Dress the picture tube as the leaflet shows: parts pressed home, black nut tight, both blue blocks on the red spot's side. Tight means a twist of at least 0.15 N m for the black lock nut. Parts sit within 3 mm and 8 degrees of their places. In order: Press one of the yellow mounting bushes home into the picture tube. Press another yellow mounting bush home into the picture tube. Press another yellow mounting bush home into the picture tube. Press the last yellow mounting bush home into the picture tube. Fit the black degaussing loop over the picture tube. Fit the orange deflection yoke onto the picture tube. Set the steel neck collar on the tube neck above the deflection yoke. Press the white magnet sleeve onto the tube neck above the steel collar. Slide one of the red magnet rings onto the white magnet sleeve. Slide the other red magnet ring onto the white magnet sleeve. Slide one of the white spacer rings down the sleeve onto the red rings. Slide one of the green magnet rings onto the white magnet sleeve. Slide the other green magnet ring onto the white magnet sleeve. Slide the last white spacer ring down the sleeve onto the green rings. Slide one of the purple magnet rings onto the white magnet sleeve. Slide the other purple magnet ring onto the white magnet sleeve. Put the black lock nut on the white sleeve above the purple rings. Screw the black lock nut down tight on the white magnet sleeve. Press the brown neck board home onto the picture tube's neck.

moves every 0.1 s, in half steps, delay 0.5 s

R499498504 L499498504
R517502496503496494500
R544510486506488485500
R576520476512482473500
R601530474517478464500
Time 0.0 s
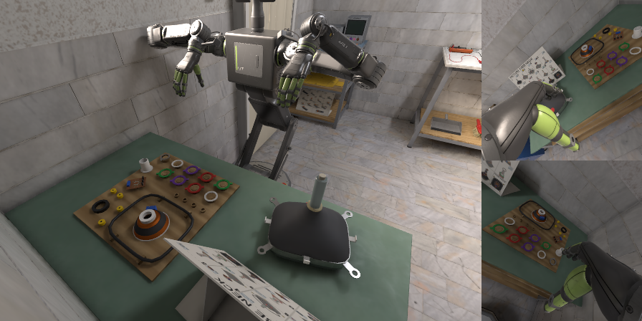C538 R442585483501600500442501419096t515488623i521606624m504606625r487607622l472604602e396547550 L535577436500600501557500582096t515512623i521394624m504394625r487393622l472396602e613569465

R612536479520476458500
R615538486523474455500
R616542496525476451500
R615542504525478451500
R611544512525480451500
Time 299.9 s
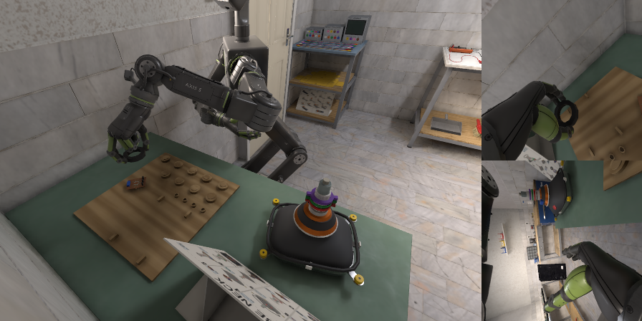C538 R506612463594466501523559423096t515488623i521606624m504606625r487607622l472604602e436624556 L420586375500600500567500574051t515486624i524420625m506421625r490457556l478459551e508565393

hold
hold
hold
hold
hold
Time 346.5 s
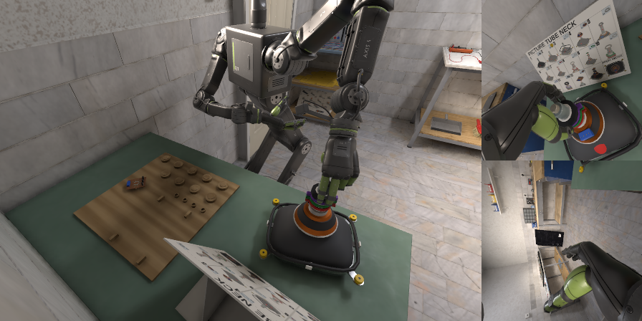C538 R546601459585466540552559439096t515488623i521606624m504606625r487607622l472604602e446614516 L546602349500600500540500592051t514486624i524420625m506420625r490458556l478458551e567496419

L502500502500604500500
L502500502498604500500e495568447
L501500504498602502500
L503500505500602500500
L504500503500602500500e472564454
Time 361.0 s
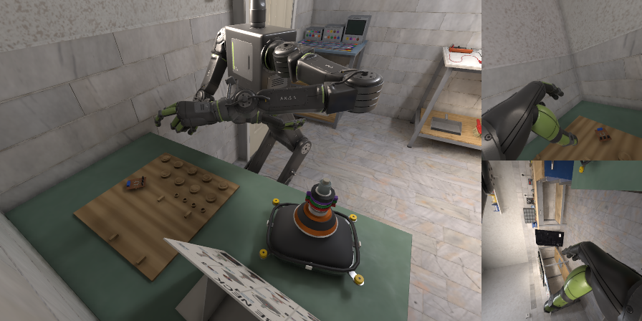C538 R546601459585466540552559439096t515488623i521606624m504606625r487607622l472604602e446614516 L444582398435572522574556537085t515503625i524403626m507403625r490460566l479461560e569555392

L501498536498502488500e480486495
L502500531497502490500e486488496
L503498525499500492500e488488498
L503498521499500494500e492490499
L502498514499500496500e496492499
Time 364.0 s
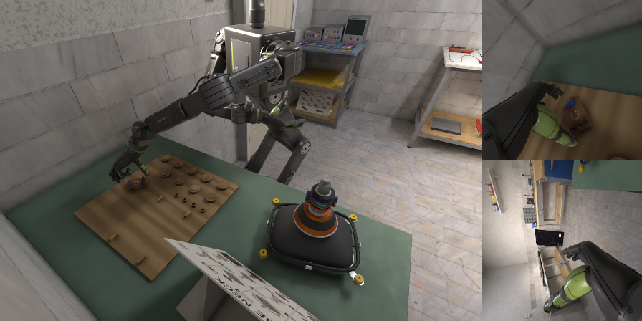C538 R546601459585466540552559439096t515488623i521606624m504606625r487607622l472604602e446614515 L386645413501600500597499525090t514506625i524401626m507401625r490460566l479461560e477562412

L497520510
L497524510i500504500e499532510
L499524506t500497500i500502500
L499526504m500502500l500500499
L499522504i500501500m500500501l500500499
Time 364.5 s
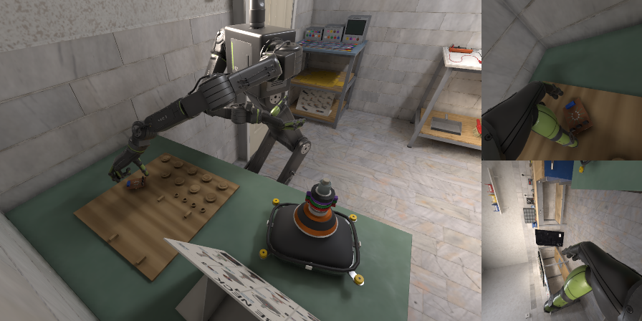C538 R546601459585466540552559439096t515488623i521606624m504606625r487607622l472604602e446614515 L385646413501600500597500525088t515505625i524402626m507402625r490460566l479461560e477563412

L502514502t500498500i500502500m500502500
L502502502t500502500i500499500m500499500
Lt500497500i500501500m500502500
Lt500500499i500500499m500499500l500500501
Lt500497500i500504500m500505500
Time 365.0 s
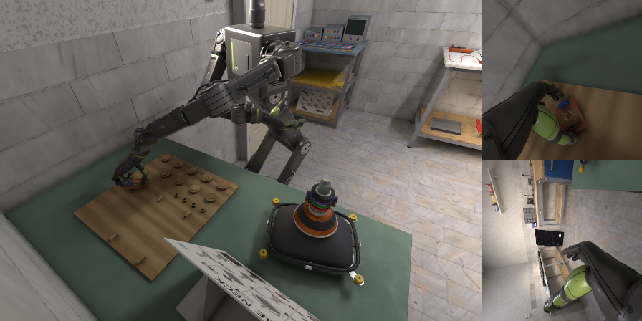C538 R546601459585466540552559439096t515488623i521606624m504606625r487607622l472604602e446614515 L385654414501600500597499525078t515500625i524406626m507407626r490460566l479461559e476570415

Lt500497500i500505500m500505500
Lt500495500i500506500m500505500
Li500505500m500505500
Lt500496500i500505500m500505500
Lt500501500i500505500m499500500
Li500501500m500499500
Lt500493500i500502500m500503499l501500499
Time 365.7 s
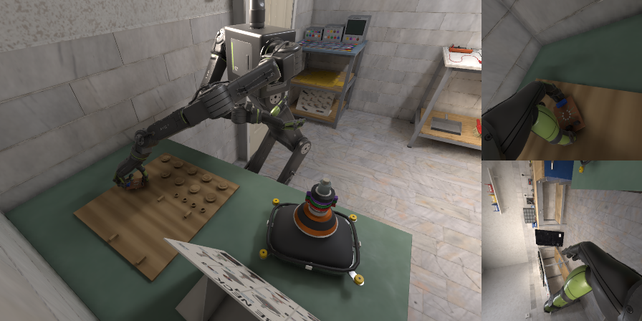C538 R546601459585466540552559439096t515488623i521606624m504606625r487607622l472604602e446614515 L385654414501600500597500525068t515496625i524412625m507413625r490460566l478461560e476570415

Lt500491500i500503500m500505499r500499498l501500498
Lr500500497l501500497
Lt500493500i500504500m500504500r500500497
Lt500492500i499505500m500505500r500500497l500500498
Lt500490500i499506500m500506500l500499498
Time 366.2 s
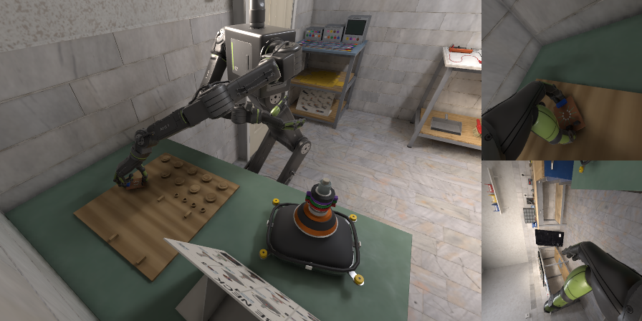C538 R546601459585466540552559439096t515488623i521606624m504606625r487607622l472604602e446614515 L385654414501600500597500525066t515496624i524416625m506414625r490460566l478461560e476570415

L502494502500502500500t501489499m500506499r500499498
L506470501t501488499i500507500m500507499r500499498l500499498
L515440496500506502500t501486499m500507499r500499498
L540418489500522502500t501484499i500508499m500508499r500499498l500499498
L569410481500538500500
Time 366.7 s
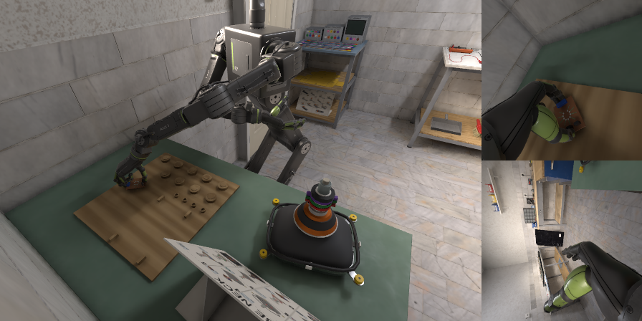C538 R546601459585466540552559439096t515488623i521606624m504606625r487607622l472604602e446614515 L385654414501600500597499525059t515492625i523417625m506417625r490460562l479460556e476570415

L584406478500546500500t501482498i499509499m500509498r500499498l500499498e592446424
L587408482502548498500e592458436
Re502498502 L589408484502550498500t501481498m499510498r499499498e594470449
L587406486500552500500
L589410486500552498500
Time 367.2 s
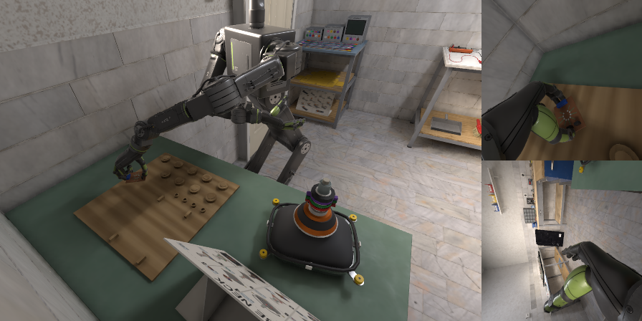C538 R546601459585466540552559439096t515488623i521606624m504606625r487607622l472604602e446614515 L395636410500600499600500505058t515491624i524418625m507418625r490458559l478459553e487559403

L589408486500550498500
L591410487500550500500
L591410487502548500500
L591410485502548498500e553478493
L589410484500546498500
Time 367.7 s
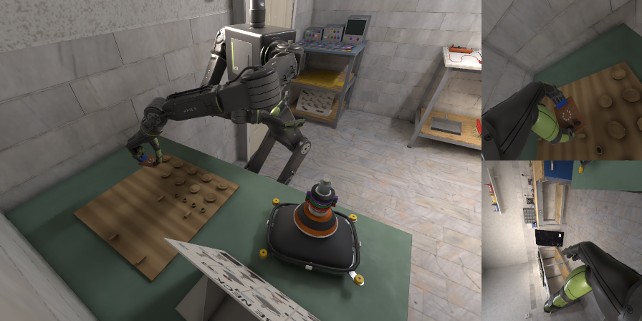C538 R546601459585466539552559439096t515488623i521606624m504606625r487607622l472604602e446614516 L416614405500600499593500465058t515491624i524418625m506418625r490457557l478458552e512551389

L587412484500544498500
L583418483500540498500
L568434487500532498500
L548452491500522498500
L525474495500512498500
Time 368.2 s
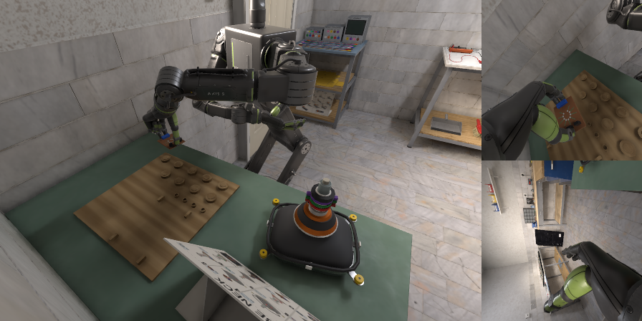C538 R546601459585466540552559439096t515488623i521606624m504606625r487607622l472604602e446614516 L441590400499600499569500428058t515491624i524418625m506418625r490457557l478458552e530546385

L508490501
hold
hold
hold
B497503498
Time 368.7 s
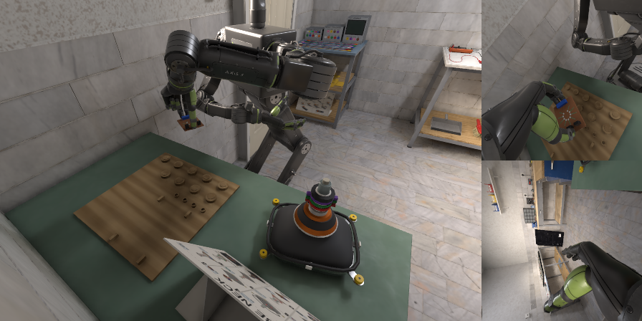C538 R546601459585466540552559439096t515488623i521606624m504606625r487607622l472604602e446614516 L457575396499600499549500413058t515491624i524418625m506418625r490457557l478458552e536543385

B493509495
Lt500481498r500499499l500500499 B488517491
B483524488
B479530485
B475536482
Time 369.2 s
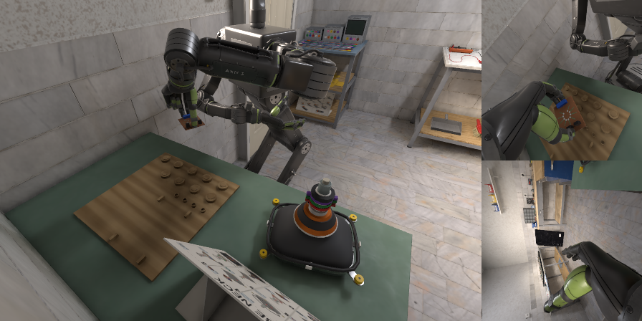C538 R546601459585466539552559439096t515488623i521606624m504606625r487607622l472604602e446614516 L456575396500600499549500413058t515491624i524418625m506418625r490457557l478458552e537543385

B471541479
B468545477
B466549475
B464552473
B462555472
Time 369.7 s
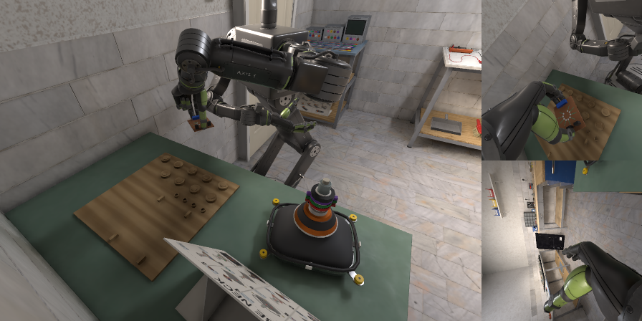C538 R561601450587466534549559436096t515488623i521606624m504606625r487607622l472604602e462614512 L468575392500600499544500410058t515491624i524418625m506418625r490456556l478458551e546543378

B461556471
B460557470
B460557471
B461556472
B463554472
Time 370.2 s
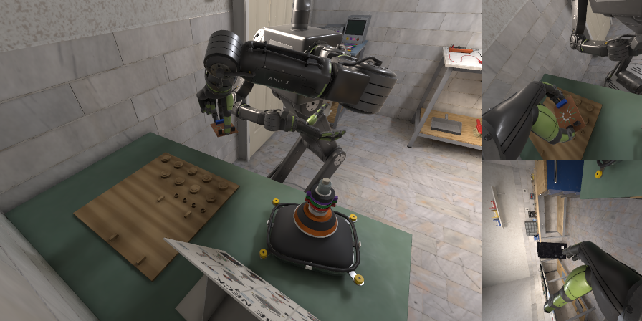C538 R586601431590466525542559431096t515488623i521606624m504606625r487607622l472604602e492614504 L487575383500600500534500406058t515491624i524418625m506418625r490456556l478458551e563543362

B464551473
B466548475
B470544478
B473539480
B476533483
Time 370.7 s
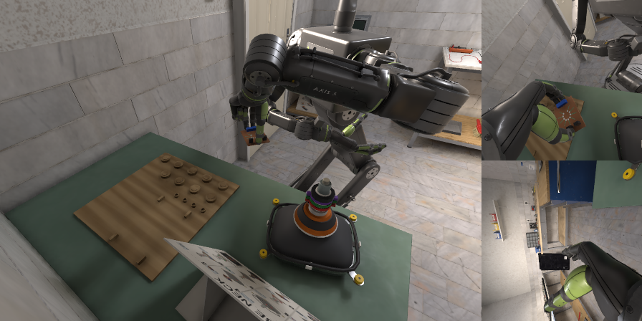C538 R610601408593466515534560427096t515488623i521606624m504606625r487607622l472604602e526614491 L507575371500600500524500403058t515491624i524418625m506418625r490456556l478458551e579543342

B480527486
B485521489
B490514493
B495507496
hold
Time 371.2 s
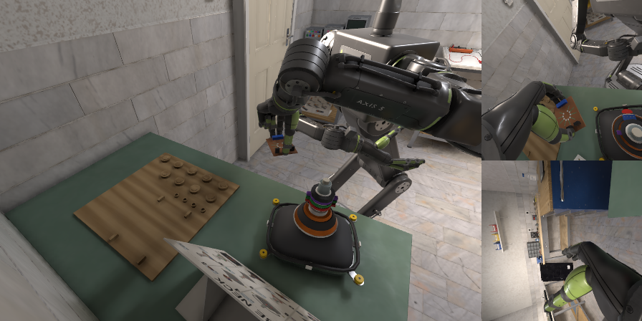C538 R625601391594466508528560425096t515488623i521606624m504606625r487607622l472604602e549614479 L519575362500600500517500401058t515491624i524418625m506418625r490456556l478458551e590543325

hold
hold
hold
hold
hold
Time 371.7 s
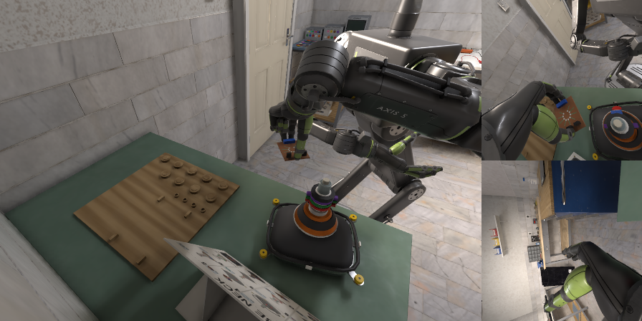C538 R629601386594466506527559424096t515488623i521606624m504606625r487607622l472604602e556614475 L523575359500600500514500401058t515491624i524418625m506418625r490456556l478458551e593543320

hold
hold
L510514499500514500500
R502498502 L525530491500528500500
L543536480500540500500
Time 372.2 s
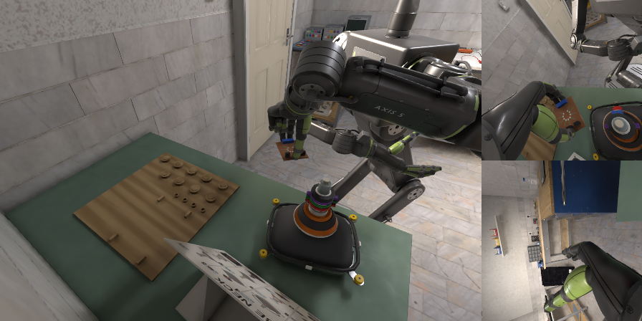C538 R629601386594466506527560424096t515488623i521606624m504606625r487607622l472604602e556614474 L523575359500600500514500401058t515491624i524418625m506418625r490456556l478458551e593543320

L554536475500548500500
L545526480500542498500
L528514488500530498500
L513506496500516500500
hold
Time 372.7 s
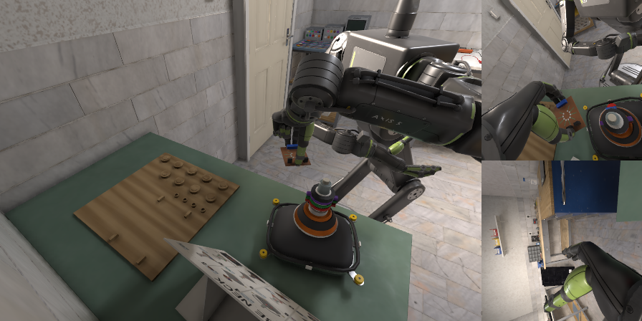C538 R629601386594466506527559424096t515488623i521606624m504606625r487607622l472604602e556614474 L529582356499600500491500400058t515491624i524418625m506418625r490456556l478458551e594546320

hold
hold
L523498497498500500500
L544498492
L550500489500500500500
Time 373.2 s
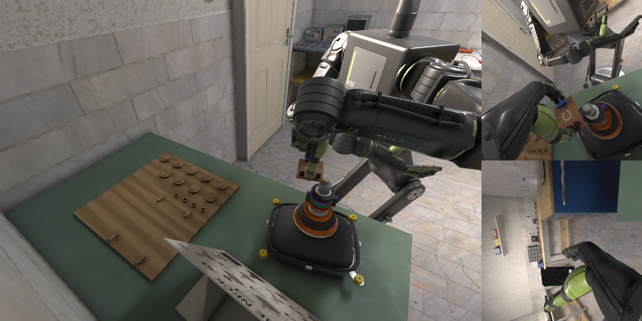C538 R629601386594466506527559424096t515488623i521606624m504606625r487607622l472604602e556614474 L534585353500600500472500404058t515491624i524418625m506418625r490456556l478458551e596548319

L544504490
L525506495
L508506501
L501508504
L501510504
L502506502
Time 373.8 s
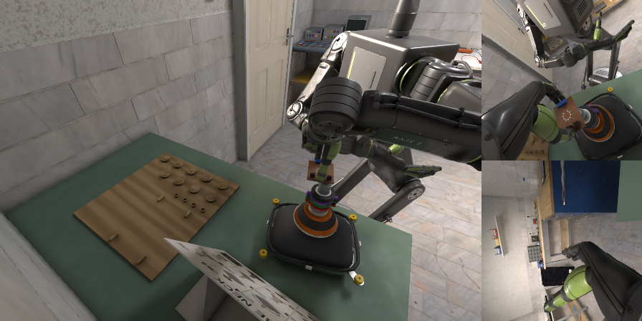C538 R629601386594466506527560424096t515488623i521606624m504606625r487607622l472604602e556614474 L544586350500600500472500404058t515491624i524418625m506418625r490456556l478458551e604550316

hold
hold
hold
L502500502e502494500
L502504500
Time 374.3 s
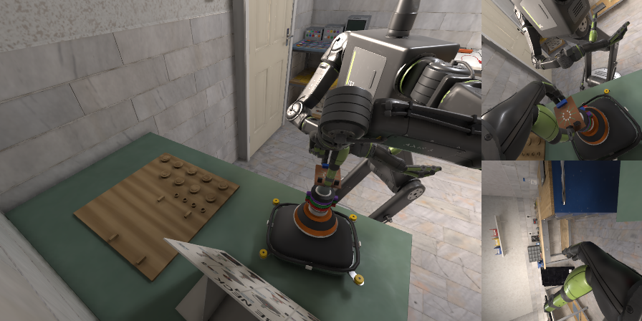C538 R629601386594466506527559424096t515488623i521606624m504606625r487607622l472604602e556614474 L545589350500600500472500404058t515491624i524418625m506418625r490456556l478458551e606551316

L502502500
hold
hold
Lt501486499i500507499m500508498
Lt500495500i500502500m500503500
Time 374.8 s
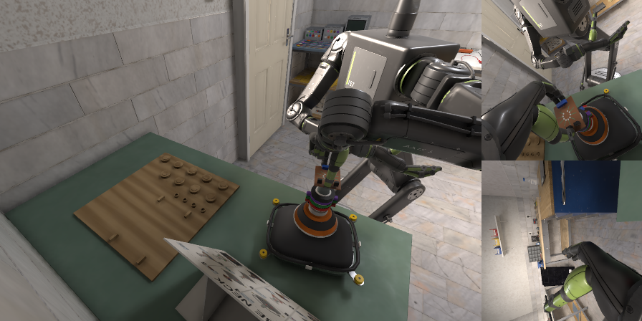C538 R629601386594466506527559424096t515488623i521606624m504606625r487607622l472604602e556614474 L545589350500600500472500404058t515491624i524418625m506418625r490456556l478458551e606550316

Lt500501500i500499500m500499500
Lt500503500i500497500m500497500
Lt500505500i500495500m500495500
Lt501516500i500485500m500484500r500502503l501502504
Lt501516499m500487500r500501503l500501503
Lt501507500i500492500r500501505l501502506
L502494502t500499500r500501503l500500503
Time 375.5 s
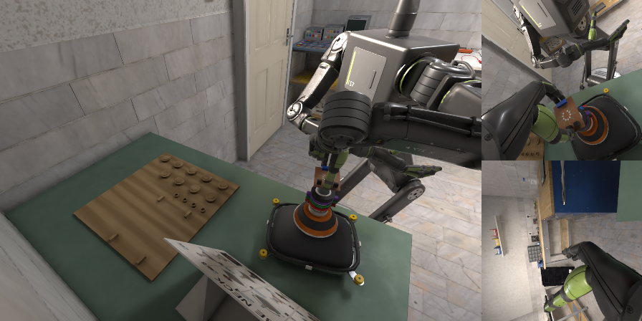C538 R629601386594466506527559424096t515488623i521606624m504606625r487607622l472604602e556614474 L545590350500600500472500404063t514493624i524415625m506415625r490456556l478458551e606550316

L499476494r500503504l500500503
L495462481r500502504l500500502
L488470458
L482490439l501500501
L487516452r500499501l501500501
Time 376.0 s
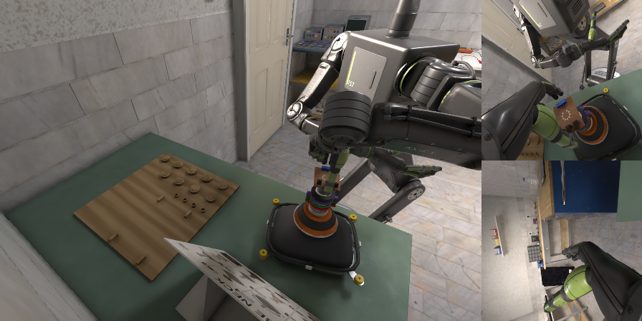C538 R629601386594466506527559424096t515488623i521606624m504606625r487607622l472604602e556614474 L545590350500600500472500404090t515507624i524401625m506401625r490458561l478461556e606550316

L493532475
L497532492
L500524498
L500520500
L500526498m500501501
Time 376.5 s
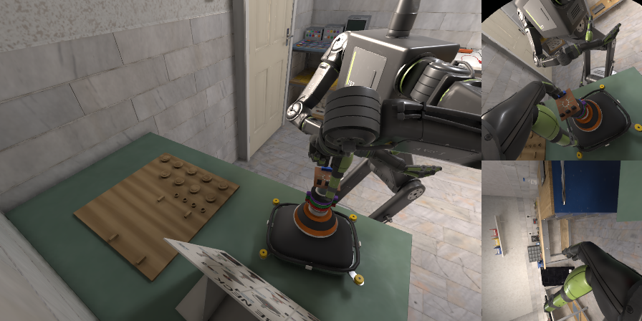C538 R629601386594466506527559424096t515488623i521606624m504606625r487607622l472604602e556614474 L541586338500600500472500404089t515505625i524401626m506401625r490460565l478460559e603549317

Lm500501502
hold
Li500501500m500502503
Li500502500
L500522500
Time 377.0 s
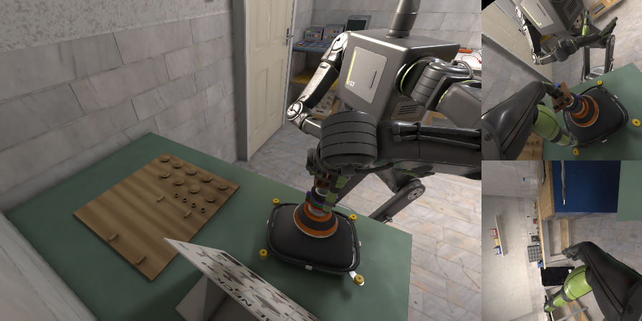C538 R629601386594466506527559424096t515488623i521606624m504606625r487607622l472604602e556614474 L541591337500600503472503404089t515505625i524401625m506400624r490460566l479461559e602551317

L500528500i499502500m500503504
L500532500
L500532498
L500530498
L500518500
L502506502
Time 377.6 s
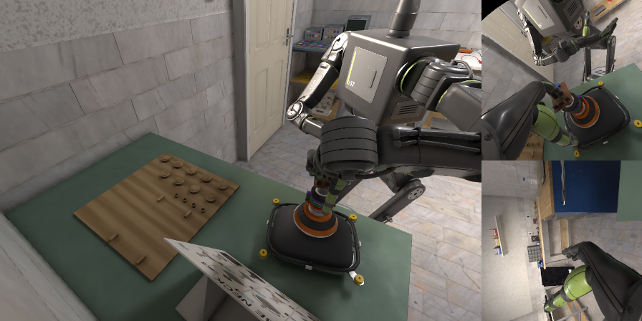C538 R629601386594466506527559424096t515488623i521606624m504606625r487607622l472604602e556614474 L541591337500600505471504404089t515505625i524401625m507401624r490460566l479461559e602551317

L501498504m499502504e502488500
L503490506i500499500
L505476511
L506462517m500502500
L513470540m500499498
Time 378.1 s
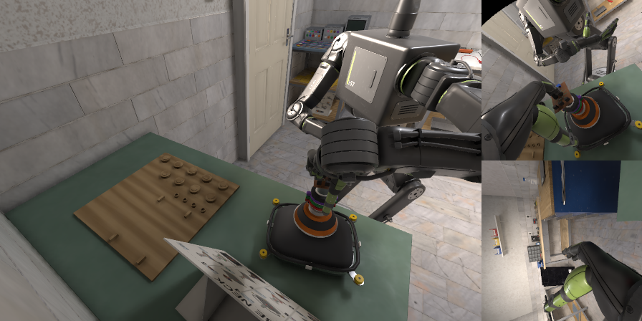C538 R629601386594466506527559424096t515488623i521606624m504606625r487607622l472604602e556614474 L541590337500600504472504404088t515505625i523403625m506401626r490460566l479461559e602551317

L520488559m501498497
L520496557
L516498545
L509498525
hold
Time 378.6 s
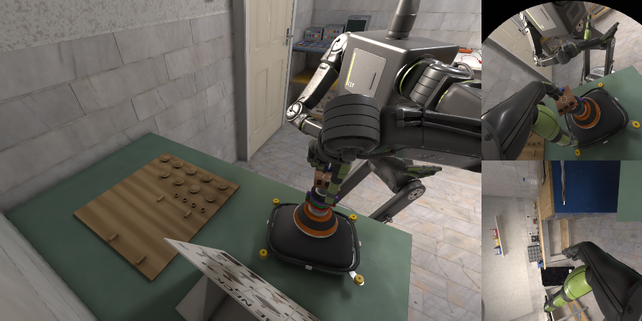C538 R629601386594466506527559424096t515488623i521606624m504606625r487607622l472604602e555614474 L542584342500600500472500404088t515505625i523402625m506403627r490460566l479461559e603549317

hold
hold
L500522502t500496500i500506500m500505500
L498542500500498500500
L500540500t500496500i501506500m500505500
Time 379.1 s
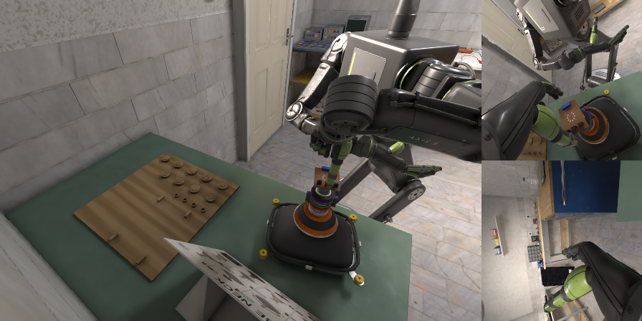C538 R629601386594466506527559424096t515488623i521606624m504606625r487607622l472604602e556614474 L545584350500600500472500404088t515505625i523402625m507401625r490460566l479461559e605549316

L502528502t500496500i501506500m500505500
L501514504t500496500i500506500m500505500
Lt500496500i500506500m500505500
L502498502t500496500i500506500m500505500
Lt500496500i500501500m500505500
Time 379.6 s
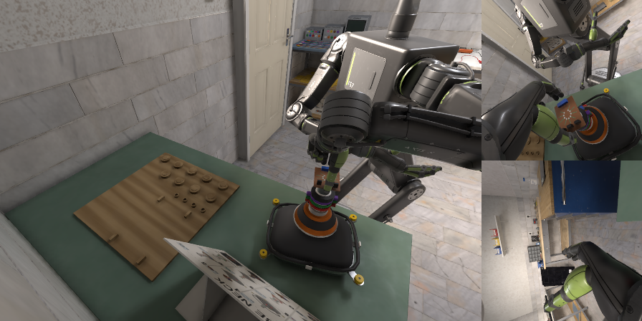C538 R629601386594466506527559424096t515488623i521606624m504606625r487607622l472604602e556614474 L544591349500600500473500404079t515501625i523408625m507406625r490460566l479461559e606551316

Lt500501500m500505500
Lt500502500m500505500
Lt500497500i500504500m500501499
L502496502t500490500i500506500m500504499r500500498l500500498
L502492502t501484500i499508500m500506499r500500497
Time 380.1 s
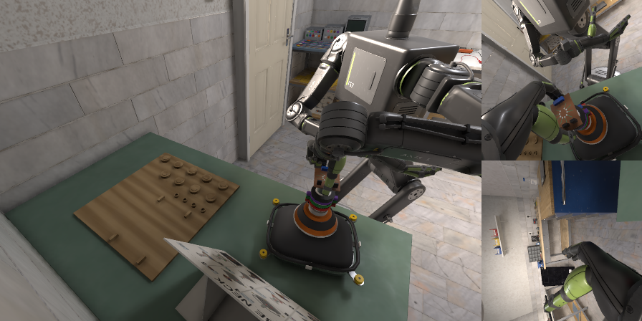C538 R629601386594466506527559424096t515488623i521606624m504606625r487607622l472604602e556614474 L544594350500600500472500404067t515496625i524414625m507414625r490460566l479461559e606552316

L502488502i499508500m500507499r500500497l501500497
Li499510500m500508499r500500497
Lm499509499r500500497l501499498
Lr500500497l500500498
L502490502t500486499r500500497l500500498
Lt500489500i500507500m500506499l500500499
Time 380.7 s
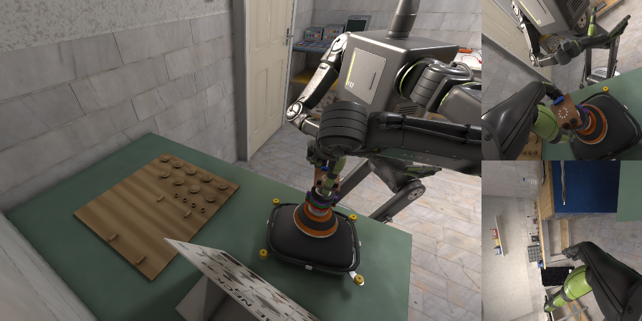C538 R629601385594466506527559424096t515488623i521606624m504606625r487607622l472604602e556614474 L544593349500600500473500404064t515494625i524414625m507415625r490460563l479460556e606552316

L502494502t500496500i500502500m500502500r500500501
L502496502t500501500i500499500m500499500l500500501
Lt500503500i500497500m500497500
Lt500505500i500495500m500495499
Lt500514499i500488500m500483499r500500502l500500502
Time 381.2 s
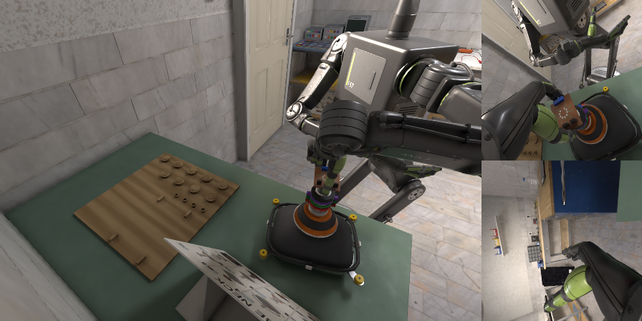C538 R629601386594466506527559424096t515488623i521606624m504606625r487607622l472604602e556614474 L544593350500600500472500404066t515496625i524413625m506415626r490460560l478460554e606552316

L502494502t500510500i500488500m500482499r500499504l501501504
L499468504t500504500m500491500e496486501
L493438507500496500500i500498500r500500502e492478503
L466432526500486500500m500503500r500500502l500500501e471478508
L435446545498474500500i500501500l500500501e449478515
L413466556498466500500
L409486558500464500500
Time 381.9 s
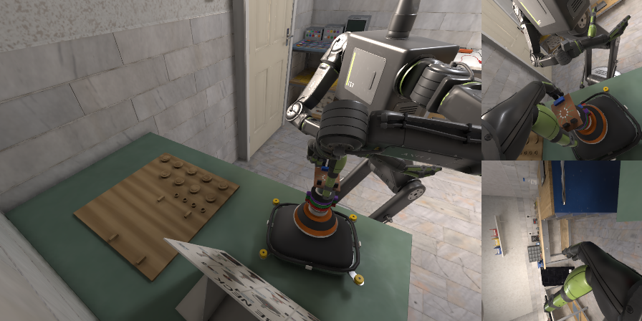C538 R629601386594466506527559424096t515488623i521606624m504606625r487607622l472604602e556614474 L544592349500600500473500404095t515508624i524400625m506397625r490460563l479461557e606550316

L424496550500470500500
L448498537500478502500
L475498521500488502500
hold
hold
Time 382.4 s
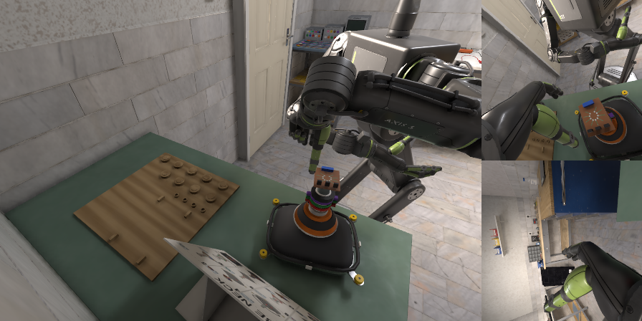C538 R629601386594466506527559424096t515488623i521606624m504606625r487607622l472604602e556614474 L526578361501600500496500400092t515507625i524400626m506399625r490459566l479461559e592545321

hold
hold
hold
L502498502
hold
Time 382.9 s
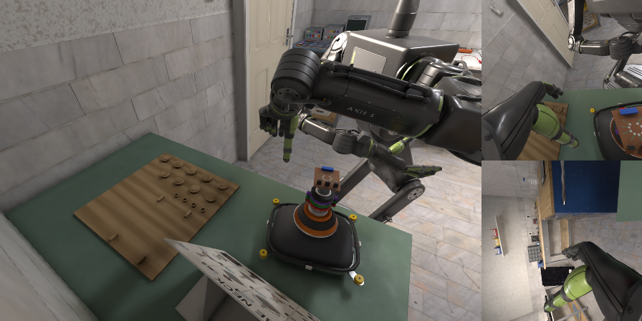C538 R629601386594466506527559424096t515488623i521606624m504606625r487607622l472604602e556614474 L519578365500600500507500400092t515507625i524400625m506399625r490459566l479461559e587544323

hold
hold
hold
hold
hold
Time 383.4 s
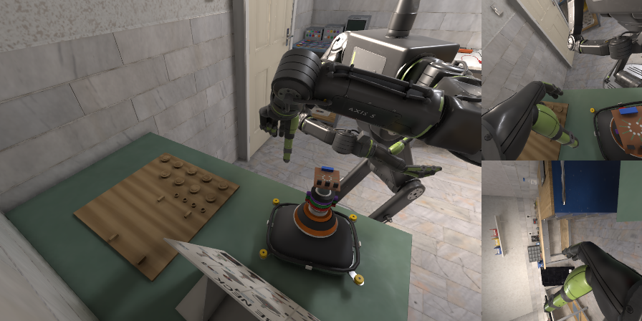C538 R629601386594466506527559424096t515488623i521606624m504606625r487607622l472604602e556614474 L519579365500600500507500400092t515507625i524400625m506399625r490459566l479461559e587544323

hold
hold
hold
hold
hold
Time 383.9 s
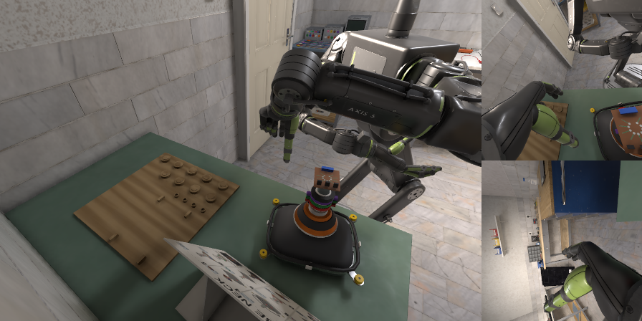C538 R629601386594466506527559424096t515488623i521606624m504606625r487607622l472604602e556614474 L519579365500600500507500400092t515507625i524400625m506399625r490459566l479461559e587544323

done
